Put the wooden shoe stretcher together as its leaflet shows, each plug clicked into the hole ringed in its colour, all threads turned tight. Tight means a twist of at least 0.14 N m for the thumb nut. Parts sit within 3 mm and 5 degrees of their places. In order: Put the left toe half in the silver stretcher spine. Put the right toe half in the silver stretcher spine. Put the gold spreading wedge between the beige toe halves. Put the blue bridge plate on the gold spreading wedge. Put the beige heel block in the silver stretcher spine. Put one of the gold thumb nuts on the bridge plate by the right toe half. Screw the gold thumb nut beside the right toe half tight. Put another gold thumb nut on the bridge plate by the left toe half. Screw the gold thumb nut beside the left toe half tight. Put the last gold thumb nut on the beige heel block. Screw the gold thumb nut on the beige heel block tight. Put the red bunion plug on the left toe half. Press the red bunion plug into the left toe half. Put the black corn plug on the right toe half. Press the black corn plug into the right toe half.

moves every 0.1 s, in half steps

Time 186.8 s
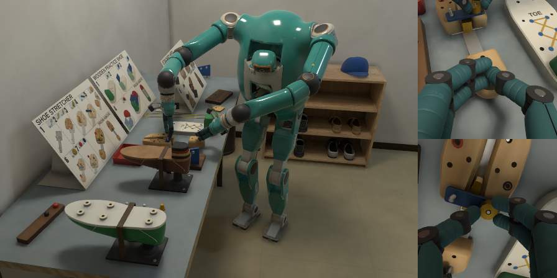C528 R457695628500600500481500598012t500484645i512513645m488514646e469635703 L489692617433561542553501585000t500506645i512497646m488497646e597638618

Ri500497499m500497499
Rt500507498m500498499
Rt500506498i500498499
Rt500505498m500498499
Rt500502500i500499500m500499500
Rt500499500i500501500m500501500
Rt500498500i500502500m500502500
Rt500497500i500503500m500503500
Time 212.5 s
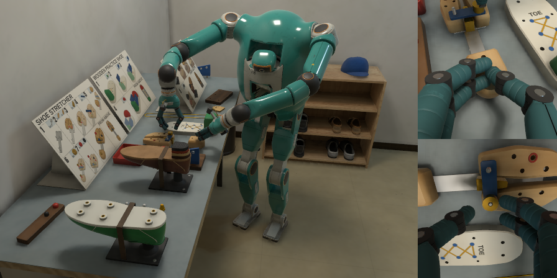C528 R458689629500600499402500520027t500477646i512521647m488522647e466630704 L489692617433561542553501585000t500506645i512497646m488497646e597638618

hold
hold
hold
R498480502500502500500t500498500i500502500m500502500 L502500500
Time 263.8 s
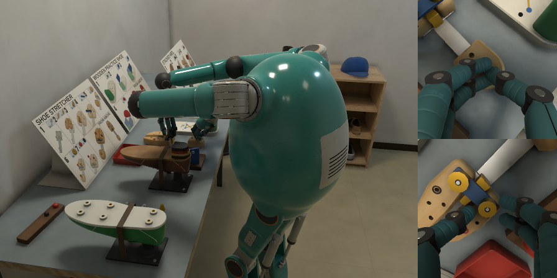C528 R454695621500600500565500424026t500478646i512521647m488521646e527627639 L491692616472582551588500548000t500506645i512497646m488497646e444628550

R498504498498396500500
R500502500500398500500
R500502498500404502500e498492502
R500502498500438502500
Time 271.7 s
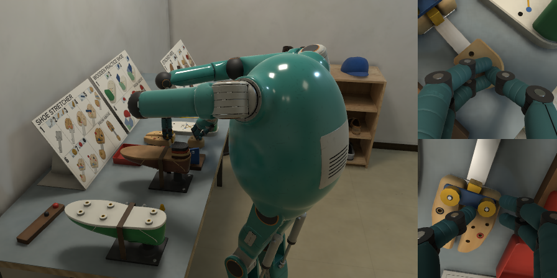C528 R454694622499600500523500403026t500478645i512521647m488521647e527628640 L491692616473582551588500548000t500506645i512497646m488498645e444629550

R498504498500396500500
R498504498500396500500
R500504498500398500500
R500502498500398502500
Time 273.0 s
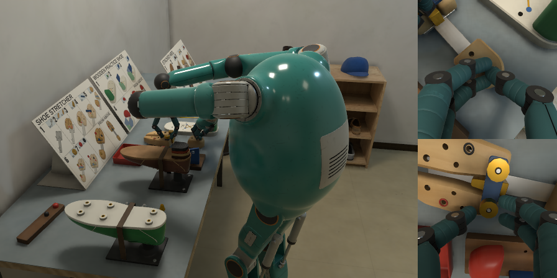C528 R454695622500600500600500499023t500480645i512519647m488519647e526626639 L491692616473582551588500548000t500506645i512497646m488498645e444629550

Rt500504500i500494500m500495500
R500500502500506500500t500504500i500494500m500495500
R500500502500542500500t500504500m500495500
R498500502500580500500t500504500i500499499
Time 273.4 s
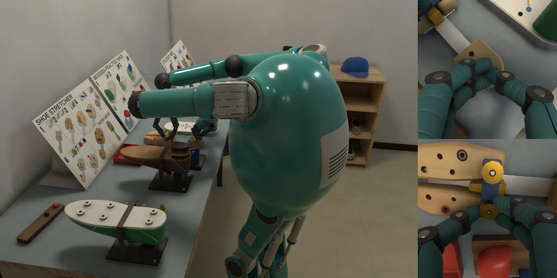C528 R454695623500600500598500478014t500483646i512514647m488516647e526626639 L491692616473582551588500548000t500506645i512497646m488498645e444629550

R498500502500598500500t500502499i500497499m500497499
R500500502500602498500t500505497i500494497m500494497
R500500502500602498500t500508496i500491496m500491496
R498500502500602500500i500492497e502500502
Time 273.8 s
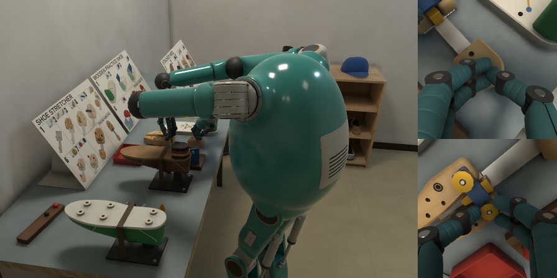C528 R454695623500600499557500418012t500485644i512514646m488515646e527628640 L491692616473582551588500548000t500506645i512497646m488498645e444629550

R500500502500602500500
R500498502500602500500m500493498
R500500502500602498500
R500500502500602498500
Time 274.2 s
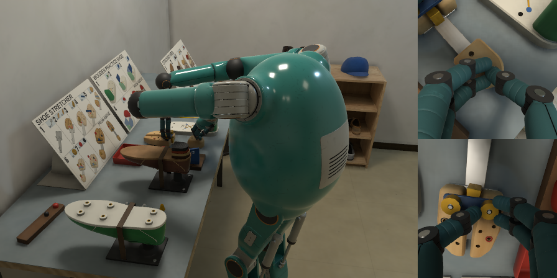C528 R454695623499600499485499401012t500485644i512514647m488514646e528629640 L491692616473582551588500548000t500506645i512497646m488498645e444628550

R500500502500602498500
R500500502500602500500
R500500502502602500500e500502502
R498500502502602498500
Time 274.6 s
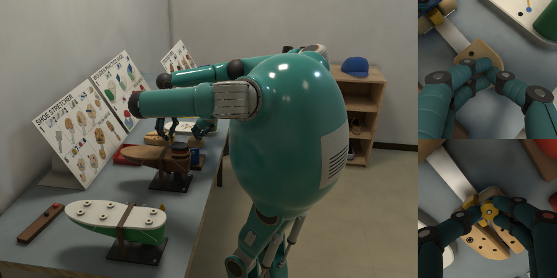C528 R455695623499600500421499438012t500485644i512514647m488514646e528630640 L491692616473582551588500548000t500506645i512497646m488498645e444628550

R498500502500602498500
R500500502500602500500
R500500502500602500500
R500500502500604500500
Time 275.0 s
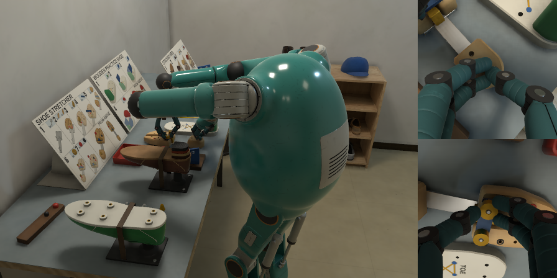C528 R455695622499600500400499509012t500484645i512513646m488513646e528633639 L491692616473582551588500548000t500506645i512497646m488498645e444628550

R498500502502602500500
R498500500502602498500e498504496
R498500500500602498500
R500500500500596500500
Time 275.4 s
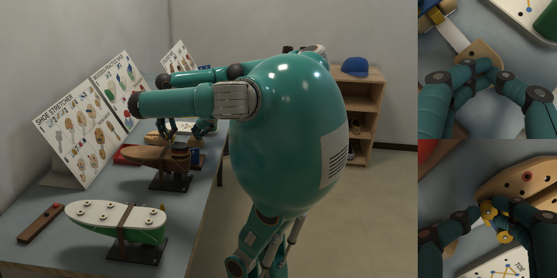C528 R455695622500600501434499575012t500484645i512513646m488513646e528634638 L491692616473582551588500548000t500506645i512497646m488498645e444629550

R500500500500560500500
R500500500500522500500
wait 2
Rt500506498i500496498m500496498
Rt500502499i500498499m500499499
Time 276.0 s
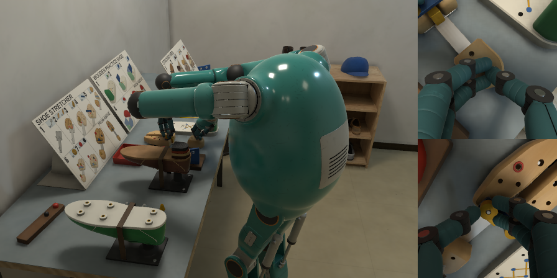C528 R455695622500600501448499585014t500483645i512514646m488514646e528635638 L491692616473582551588500548000t500506645i512497646m488498645e444629550

Rt500499500i500501500m500501500
Rt500498500i500502500m500502500
Rt500497500i500503500m500503500
Rt500496500i500504500m500504500
Rt500494500i500508500m500507500
Rt500497500i500506500
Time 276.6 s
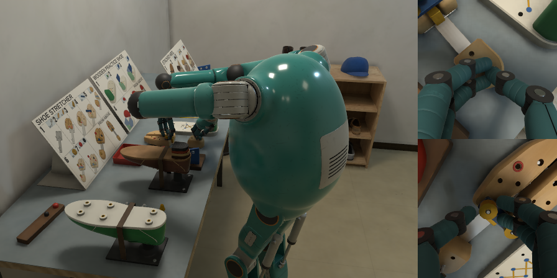C528 R455695622500600501448499585025t500477645i512520646m488520646e528635638 L491692616473582551588500548000t500506645i512497646m488498645e444629550

hold
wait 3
Rt500504500i500495500m500496500
hold
Ri500495500m500496500
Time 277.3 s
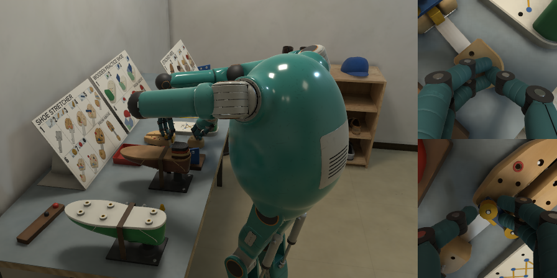C528 R455695622500600501448499585022t500480645i512518647m488520646e528635638 L491692616473582551588500548000t500506645i512497646m488498645e444629550

Rt500504500i500495500m500495500
Ri500495500
Rt500504500i500495500m500496500
Rt500499500i500495500m500495500
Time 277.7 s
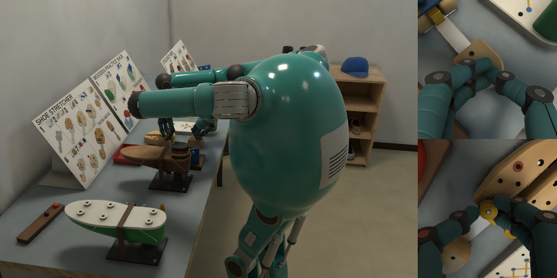C528 R455695622500600501448499585015t500483645i512515647m488515647e528635638 L491692616473582551588500548000t500506645i512497646m488498645e444629550

R498500500500508500500i500500499
R498500498500546500500t500505499i500495498m500497499
R500500498500578500500t500518493i500488495m500490495
R500500498500560500500t500526488i500481492m500482492
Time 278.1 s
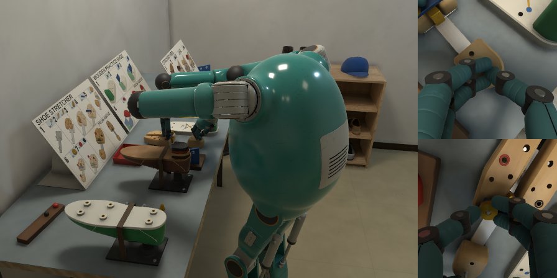C528 R454695622500600501482499598011t500485645i512512646m488514646e528636637 L491692616473582551588500548000t500506645i512497646m488498645e444629550

R500500500500524500500t500520491i500485494m500484493
hold
Rt500521490i500484493m500481492
R500500500500508500500t500525486i500480490m500478489
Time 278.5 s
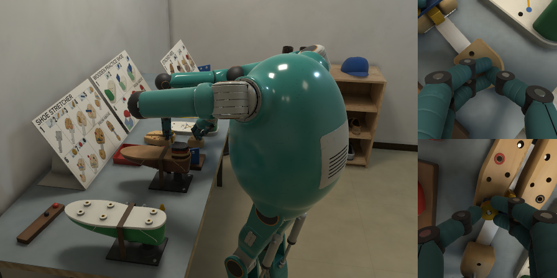C528 R454695622500600501487499599010t500486644i512511646m488514646e528637637 L491692616473582551588500548000t500506645i512497646m488498645e444629550

R500500500500546498500t500526485i500479490m500477489e497496494
R498500500500578498500
R498500500500560500500t500525486
R502506498500524500500
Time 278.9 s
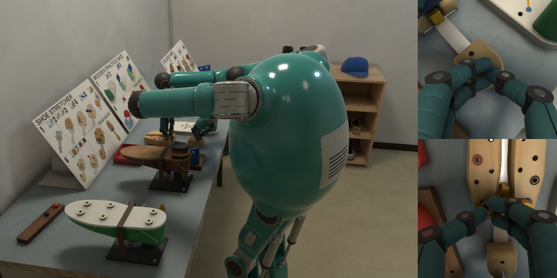C528 R454694622500600501526499596001t500492642i512508645m488512645e528637635 L491692616473582551588500548000t500506645i512497646m488498645e444628550

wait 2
Rt500519489m500480491
Rt500512494i500490494m500487494
Rt500497501i500503500m500500499
Rt500486504i500513502m500509501
Rt500483504i500515502m500511501
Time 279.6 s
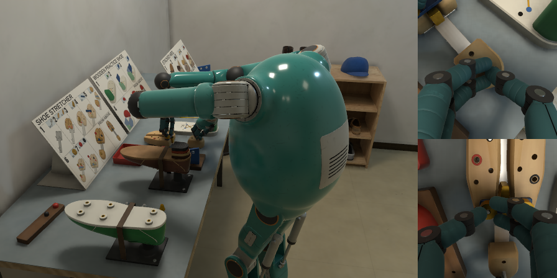C528 R454694622500600501527499596008t500490641i512514646m488516646e528637636 L491692616473582551588500548000t500506645i512497646m488498645e444629550

Rt500481505i500516502m500511501
Rt500481505i500507501m500505501
Rt500492502i500502500m500501500
R498498500500500500500t500501500i500499500m500499500
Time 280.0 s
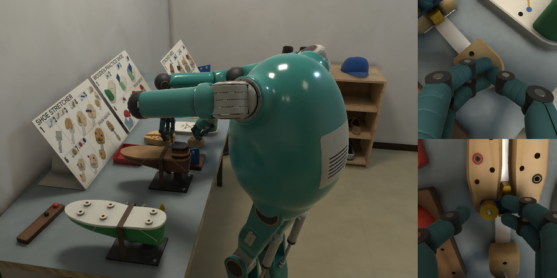C528 R454695622500600501527499596035t500472646i512524647m488523647e528637636 L491692616473582551588500548000t500506645i512497646m488498645e444629550

Rt500504499
Rt500504499
R500502500
R500502500500494500500
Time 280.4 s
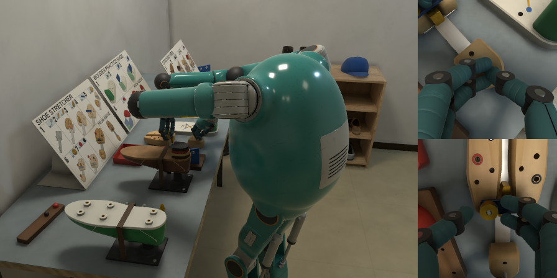C528 R454695622500600501527499596030t500476645i512523647m488523647e528637635 L491692616473582551588500548000t500506645i512497646m488498645e444629550

R502500500500458500500
R502498502500420500500
R502498502498400500500
R500498502498398502500
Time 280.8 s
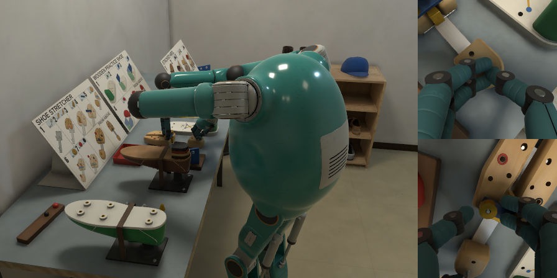C528 R455695622500600501469500595030t500476645i512523647m488522646e528636637 L491692616473582551588500548000t500506645i512497646m488498645e444629550

R500498502498398502500e501484512
R502498502500398500500
R500498502500398500500
R500502500498398500500
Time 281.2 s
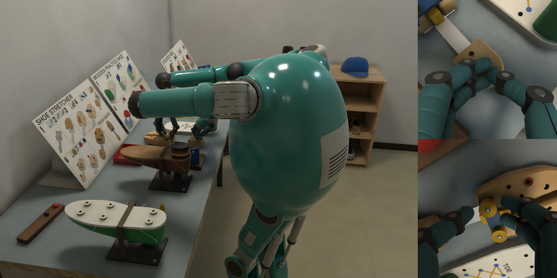C528 R455694622500600501417499556030t500476645i512523647m488522646e528633638 L491692616473582551588500548000t500506645i512497646m488498645e444628550

R500502502498396500500
R500504502500396500500
R498504500500398500500
R498504500500398500500e496488504
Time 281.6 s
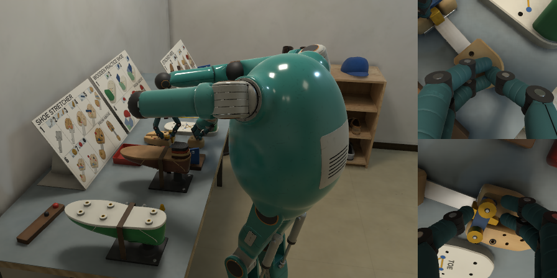C528 R454695623500600500403500474030t500476645i512523647m488522646e528632638 L491692616473582551588500548000t500506645i512497646m488498645e444628550

R500504500500398502500
R500502500500404502500
R498500502500440500500
R500500500500478500500
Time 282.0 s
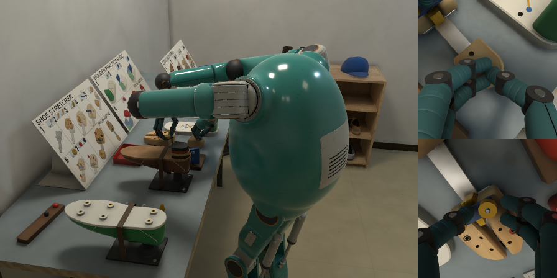C528 R454695623500600501431501427030t500476645i512523647m488522646e527630639 L491692616473582551588500548000t500506645i512497646m488498645e444629550

R500502500500496500500
hold
hold
R502500500t500504500i500495500m500496500
R504500500t500505500
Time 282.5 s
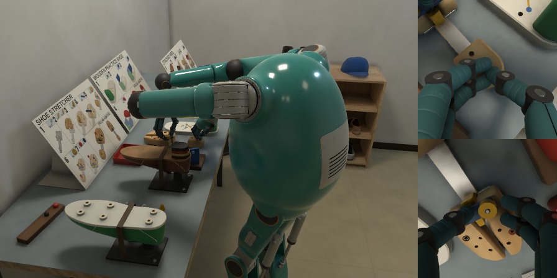C528 R454695623500600501432500427028t500477645i512522647m488522646e527630640 L491692616473582551588500548000t500506645i512497646m488498645e444629550

Rt500505500i500494500m500495500
Rt500505500i500494500m500495500
Rt500505500i500494500m500495500
Rt500505500i500494500m500495500
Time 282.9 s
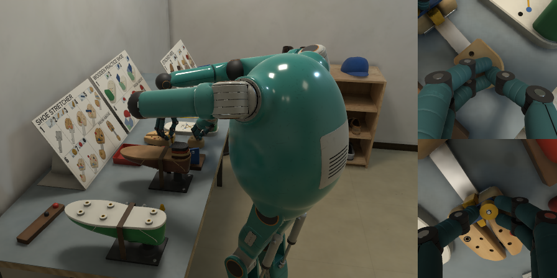C528 R455695623500600501432500427016t500483645i512516647m488516647e528630640 L491692616473582551588500548000t500506645i512497646m488498645e444629550

Rt500499500i500499499m500495500
R500500500500508500500t500506498i500494498m500496499
R500500500500546500500t500518492i500486494m500488495
R502502500500578498500t500527486i500479491m500481491
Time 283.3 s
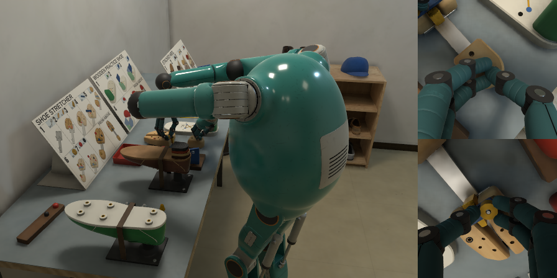C528 R455695623500600501427500431013t500484646i512514647m488514647e528631640 L491692616473582551588500548000t500506645i512497646m488498645e444629550

R500500500500560498500t500521490i500484493m500485493
R500500500500524500500t500521489i500483492m500484492
Rt500523487i500482491m500481491
Rt500526486i500480491m500479490
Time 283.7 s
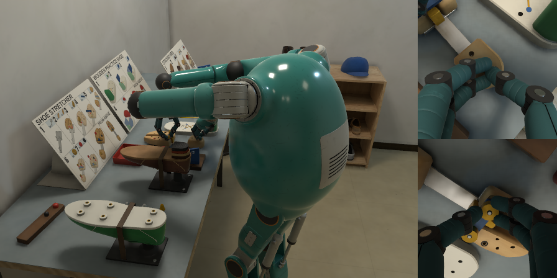C528 R455695622500600501408500460010t500486644i512512646m488514646e528632640 L491692616473582551588500548000t500506645i512497646m488498645e444629550

R498500502500504500500t500526486i500480490m500478489
R498500500500524500500i500479490m500477489
R500500500500540500500e502498500
R500500500500530500500
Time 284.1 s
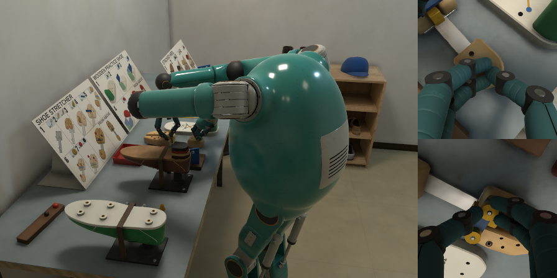C528 R455695622500600501403500475008t500487644i512511646m488515646e528632639 L491692616473582551588500548000t500506645i512497646m488498645e444629550

R500502502500512500500
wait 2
Rt500517490i500485492m500482492
Rt500505497i500496497m500493496
Rt500490502i500510501m500505500
